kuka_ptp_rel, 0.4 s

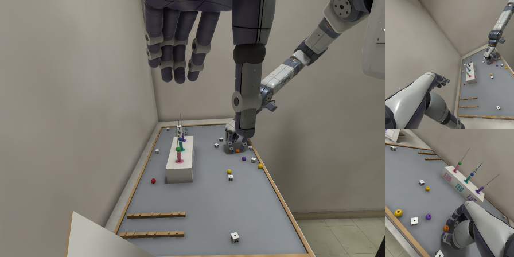R joints -30 64 -13 120 28 -32 34, 350 -317 32, -2 9 -100, 97 24 0, 11, tips 15 28 124, 15 65 126, 7 44 74, -10 41 66, -21 39 59. L joints 42 49 -24 120 88 -75 -15, 479 151 363, 11 -23 -97, -40 88 -26, 96, tips 15 12 123, 21 -106 124, 4 -106 125, -13 -107 122, -28 -104 102. Torso joints 851. Base. Camera 493 349 408, 3 -92 -39, -100 -1 -7

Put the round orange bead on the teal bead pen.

R: PTP_REL {A1 0.44, A2 -0.49, A3 -0.60, A4 -0.71, A5 -0.10, A6 0.35, A7 -0.43}
R: GRIP(0.0)
R: SET_thumb({thumb_x 0.1, thumb_y 1.4, thumb_z 0.1})
R: SET_index({index_x 1.5, index_y -6.5, index_z 0.2})
L: PTP_REL {A1 0.08, A2 -0.07, A3 -0.08, A4 -0.03, A5 -0.07, A6 -0.03, A7 0.05}
